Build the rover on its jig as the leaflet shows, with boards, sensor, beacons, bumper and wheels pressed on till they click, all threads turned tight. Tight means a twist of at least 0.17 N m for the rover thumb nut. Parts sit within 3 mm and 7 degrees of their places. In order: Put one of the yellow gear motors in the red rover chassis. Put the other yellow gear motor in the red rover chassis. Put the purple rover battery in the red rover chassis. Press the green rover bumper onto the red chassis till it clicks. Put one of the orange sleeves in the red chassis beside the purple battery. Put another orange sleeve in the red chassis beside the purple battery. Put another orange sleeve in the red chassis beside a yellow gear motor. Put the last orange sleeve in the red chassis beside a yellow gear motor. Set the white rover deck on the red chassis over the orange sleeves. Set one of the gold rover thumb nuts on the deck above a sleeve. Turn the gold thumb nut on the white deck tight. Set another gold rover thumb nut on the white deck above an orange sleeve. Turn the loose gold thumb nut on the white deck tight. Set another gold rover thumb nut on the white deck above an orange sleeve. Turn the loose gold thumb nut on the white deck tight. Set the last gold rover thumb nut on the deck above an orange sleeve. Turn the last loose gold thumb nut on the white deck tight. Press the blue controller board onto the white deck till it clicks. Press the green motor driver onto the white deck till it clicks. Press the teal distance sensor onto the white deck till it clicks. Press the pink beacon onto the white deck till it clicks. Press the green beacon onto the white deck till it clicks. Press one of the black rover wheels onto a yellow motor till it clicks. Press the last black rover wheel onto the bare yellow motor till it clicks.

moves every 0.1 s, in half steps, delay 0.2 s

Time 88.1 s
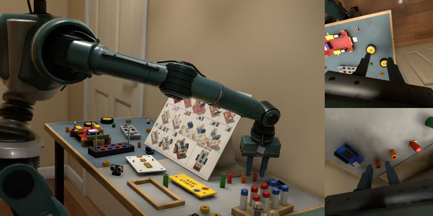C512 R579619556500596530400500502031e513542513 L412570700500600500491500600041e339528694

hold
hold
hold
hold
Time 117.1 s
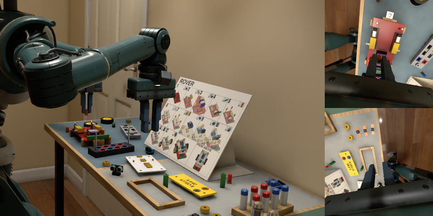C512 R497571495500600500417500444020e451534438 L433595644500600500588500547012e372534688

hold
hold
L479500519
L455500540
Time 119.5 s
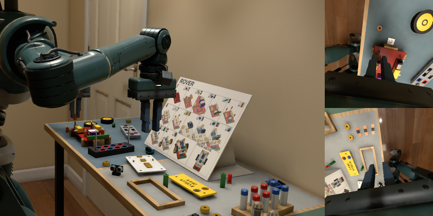C512 R497571495500600500417500444020e452534438 L419604658500600500588500548012e351533686

L500510500
hold
hold
L500500500
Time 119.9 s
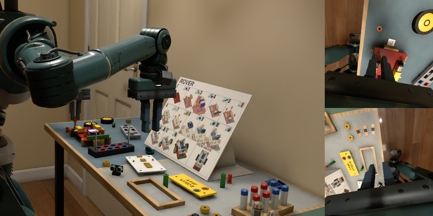C512 R497571496500600500417500444020e452534438 L419606658500600500588500548012e352534686

hold
L500500500499500502500
L502504501498500506500
L503506503497500507500
L500506500495500496500
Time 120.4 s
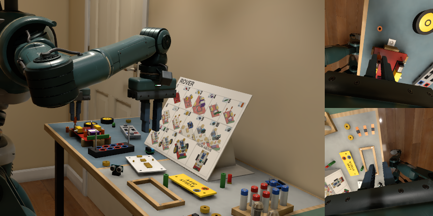C512 R497571496500600500417500444020e452534438 L419607658499600499588502548012e352534686

L497506500498500486500
L497504500509500492500
L500504497515500504500
L501510498505500507500
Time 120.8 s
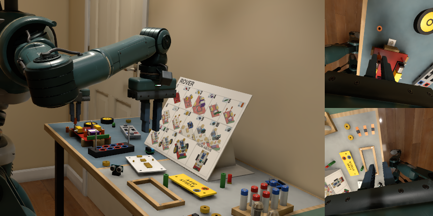C512 R497570495500600500417500444020e452534438 L419608658502600498588499548012e351534686

L502514501493500505500
L499518502
L500520500498500499500
L500518500
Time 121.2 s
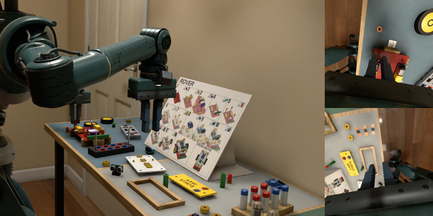C512 R497571496500600500417500444020e452534438 L419610658498600500588502548012e353535687

L500512500
L500506500
hold
hold
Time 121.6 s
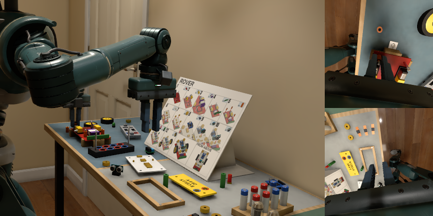C512 R497571496500600500417500444020e452534438 L419613658499600500588501548012e354536687

L500502500500500500510
L500502500500500500508
hold
hold
L500490500
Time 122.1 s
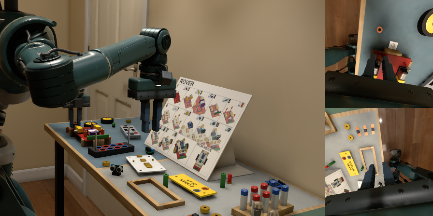C512 R497571496500600500417500444020e452534438 L419614658499600500588501548020e354536686

L500474500
L500464500
L500464500
L500474500
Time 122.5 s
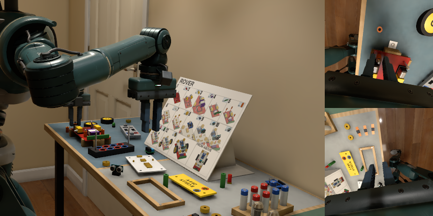C512 R497571496500600500417500444020e452534438 L419611658499600500588501548020e353536686

L500488500
hold
L500500500
hold
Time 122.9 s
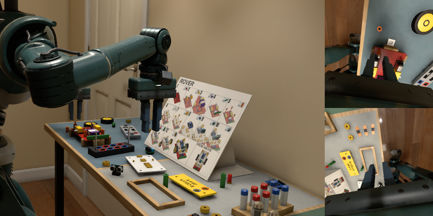C512 R497571495500600500417500444020e452534438 L419606658499600500588501548020e352534686

L491500511500500500511
L476500530
L461508548
L454520558
L461532548500498500500
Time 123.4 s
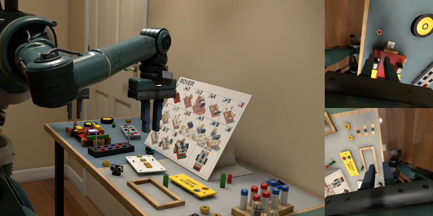C512 R497571495500600500417500444020e452534438 L417605661499600500588501548030e348533685

L479540526
L492534509500500500500
hold
L500504500
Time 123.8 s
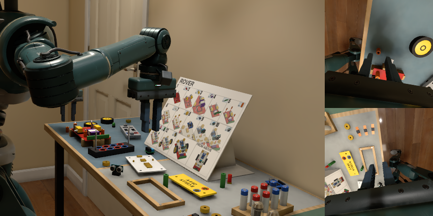C512 R497570496500600500417500444020e452534438 L409612670499600500587501549031e340531683

hold
hold
L498516499
L500532497
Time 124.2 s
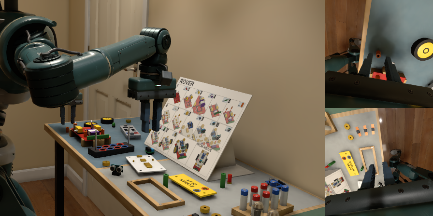C512 R497571495500600500417500444020e452534438 L409614671499600500588501548031e340531683

L500534497
L500524500500500500469
L498514499
hold
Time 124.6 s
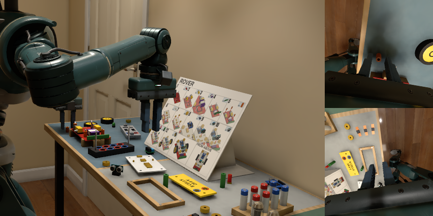C512 R497571496500600500417500444020e452534438 L409620670499600500587501548031e342533683

hold
hold
hold
hold
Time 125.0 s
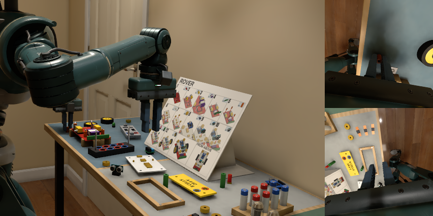C512 R497571496500600500417500444020e452534438 L408621670499600500587501548011e343533684

hold
L502468501
L504434501
L527416496
L553420491
L585452487e577508526
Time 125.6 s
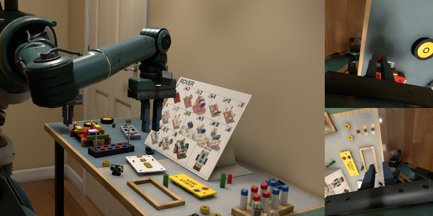C512 R497570496500600500417500444020e452534438 L409612670499600500587501549011e341532683

L603484483
L594498486
L568500488
L535500495
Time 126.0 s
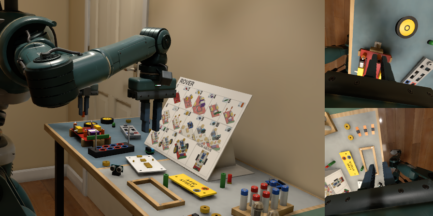C512 R497571496500600500417500444020e452534438 L428603667498600500588501548011e355533687

hold
hold
L500500500
L500502500
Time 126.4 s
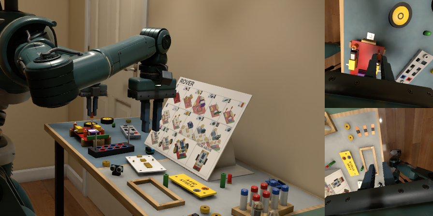C512 R497571496500600500417500444020e452534438 L434603666499600500587501548011e364535688

L500506500
L500512500
L500512500
L500508500
L500508500
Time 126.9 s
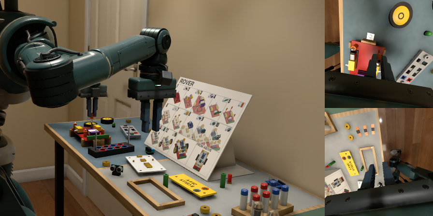C512 R497571496500600500417500444020e452534438 L434604666499600500587501548011e365535688

L500510500
L500508500
hold
hold
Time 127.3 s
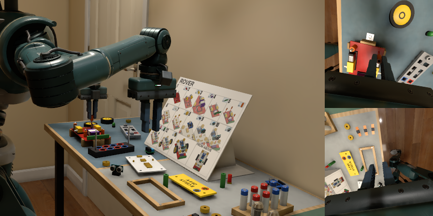C512 R497571495500600500417500444020e452534438 L434606666499600500587501548011e365536688

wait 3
L497500500
hold
hold
L500500500
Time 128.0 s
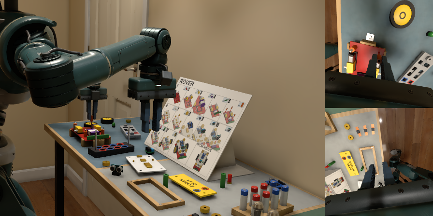C512 R497571495500600500417500444020e452534438 L434607666499600500587501548011e365536688

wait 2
L502502501499500504500
L502506501495500506500
L500506500495500496500
L497506500500500487500
L497504500509500492500
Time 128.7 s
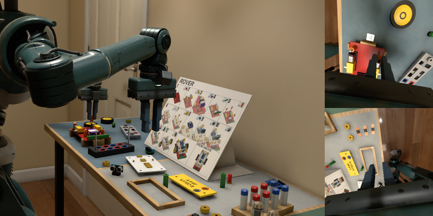C512 R497571495500600500417500444020e452534438 L434607666497600498587504548011e365536688

L500506497513500503500
L501510498505500507500
L502514501493500505500
L500518503
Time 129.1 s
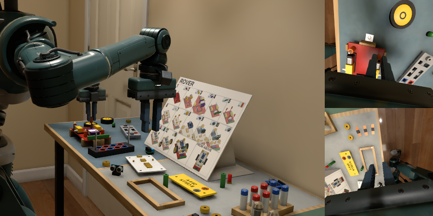C512 R497571495500600500417500444020e452534438 L434608666501600503587498548011e364537688

L500520500498500499500
L500518500
L500512500
L500506500
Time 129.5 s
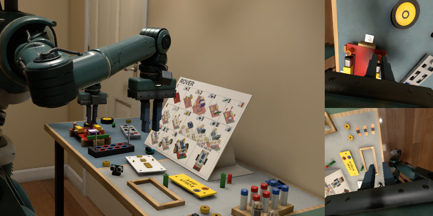C512 R497571496500600500417500444020e452534438 L434612666499600500587501548011e366538688

hold
hold
L500502500500500500510
L500502500500500500508
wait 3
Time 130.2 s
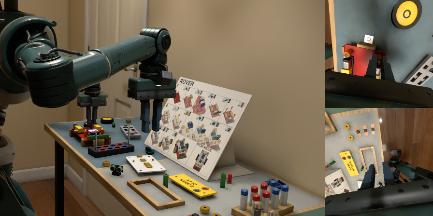C512 R497571495500600500417500444020e452534438 L434613666499600500587500548011e366538688

hold
L500490500
L500474500
L500462500
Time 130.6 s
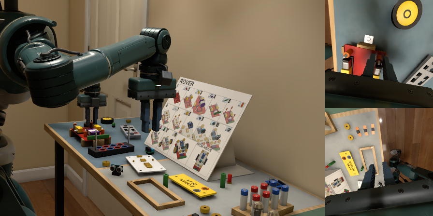C512 R497571496500600500417500444020e452534438 L434614666499600500587501548019e366538688

L500462500
L500474500
hold
L500498500
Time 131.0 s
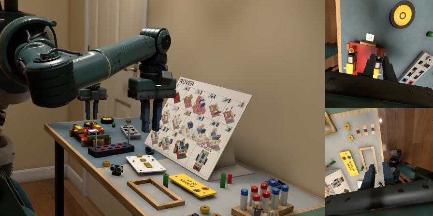C512 R497571495500600500417500444020e452534438 L434606666499600501587500548019e364536688

hold
hold
L505472494
L513446484500494500540
L524448463498466499540e532484502
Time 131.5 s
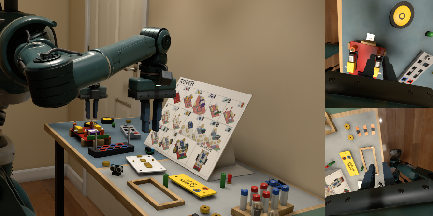C512 R497571496500600500417500444020e452534438 L434605666499600500587501549019e364536688

L539468442498434499540
L549486426500418500540
L554496417499414502540
L556500414497410500540
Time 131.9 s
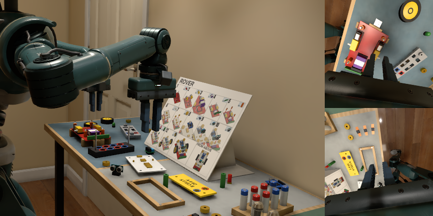C512 R497571496500600500417500444020e452534438 L441596657500600500567500574019e371534688

L558500416500410500540
L558502416500412500540
L558500416500412500540
L556500414498410499540e589510456
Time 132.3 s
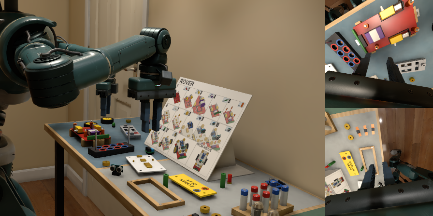C512 R497570496500600500417500444020e452534438 L453595639500600500509500600045e391537685

L556500414498410499540
L558500416500412500540
L558500416500412500533
L558500416500412500500
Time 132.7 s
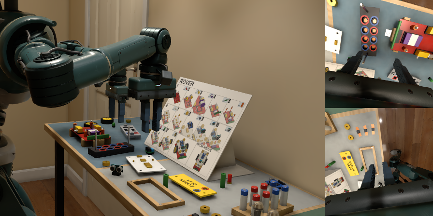C512 R497570496500600500417500444020e452533438 L465596620500600500446500584081e411540676

L555500416500412500500
L555502416500412500500
L555504419500410500500
L548514428500410500500
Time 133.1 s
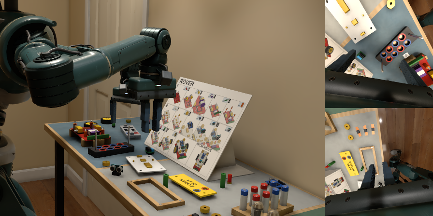C512 R497571496500600500417500444020e452534438 L478596602499600501406499534110e427543661

L542528439498418499500
L535554451498444499500
L526576462500472500500
L515574479
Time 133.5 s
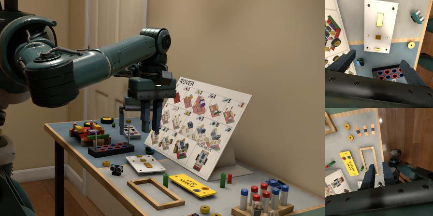C512 R497571495500600500417500444020e452534438 L488600587499600500404499473110e437547644

L506558492
L501532498
hold
hold
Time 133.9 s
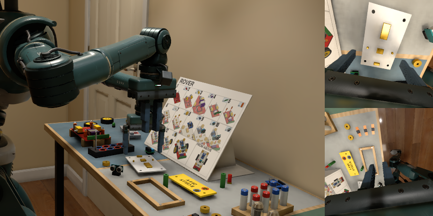C512 R497570496500600500417500444020e452534438 L491615583499600500406499466110e438554636

hold
L499518504501500498500
L498534506
L497536503
L500526500500500500460
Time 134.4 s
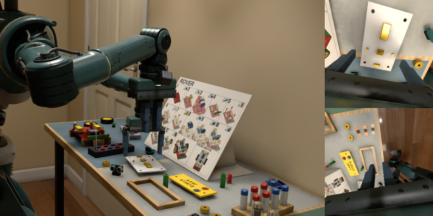C512 R497571495500600500417500444020e452534438 L491616583500600501406500466110e438554636

L500516500500500500460
L500506500500500500460
L500500500500500500460
L500498500500500500490
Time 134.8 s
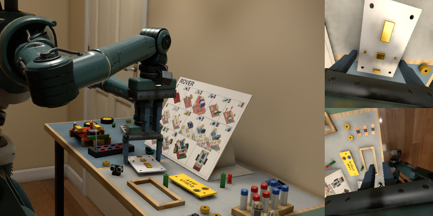C512 R497571495500600500417500444020e452534438 L490622584500600501406500466099e437557635

L500500500498500499490
L500500500498500499490
L500500500500500500500
hold
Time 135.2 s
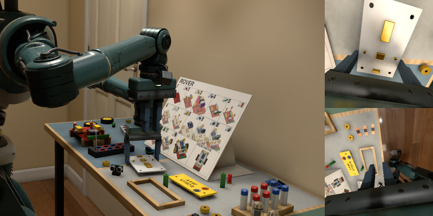C512 R497571495500600500417500444020e452534438 L490622584500600501406500466093e437557635

hold
hold
hold
L500468500
L499432502
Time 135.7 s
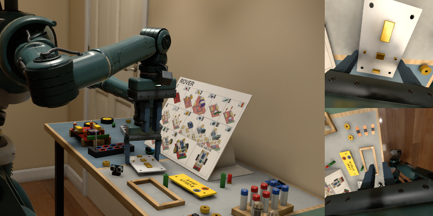C512 R497571496500600500417500444020e452534438 L490622584500600501406500466093e437557635

L496398505
L491386508500506500500
L478408524500534500500
L464446538500564500500
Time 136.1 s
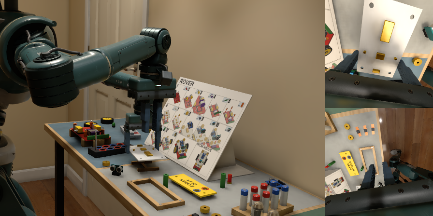C512 R497571496500600500417500444020e452534438 L490609584500600501406500466093e438552638

L453478552500582500500
L448494558502588501500
L445500561502590501500
L445500561500592500500
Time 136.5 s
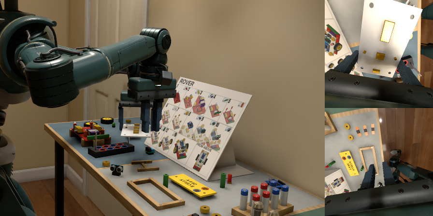C512 R497571496500600500417500444020e452534438 L483596591501600500400501506093e435544649

L445500561500592500500
L445500561502592501500
L445502561502592501500
L445502561500592500500
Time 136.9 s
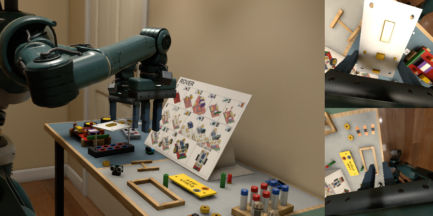C512 R497571496500600500417500444020e452534438 L471596605501600500427501568093e424542664

L445500561500590500500
L445498561502592501500
L445500561502592501500
L445500561500592500500
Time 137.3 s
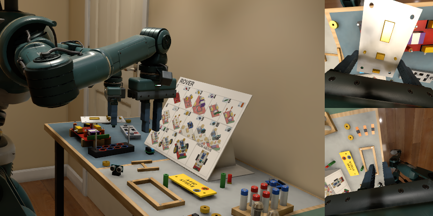C512 R497571496500600500417500444020e452534438 L459596618501600500486500599093e410540676

L445500561500592500500e417480536
L447502560502590501500e419480530
L452514554502586501500e427492521
L461530545502574501500e440498514
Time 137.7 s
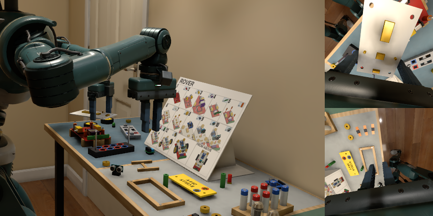C512 R497571496500600500417500444020e452534438 L447596631501600499552500586093e394537684

L475544528500544500500
L489548514500516500500
L496532505
L499512502
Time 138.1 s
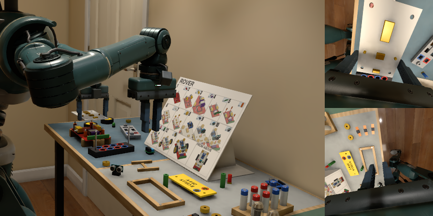C512 R497571496500600500417500444020e452534438 L439602641500600499587500550093e381536687

hold
hold
L500508500
L501516498
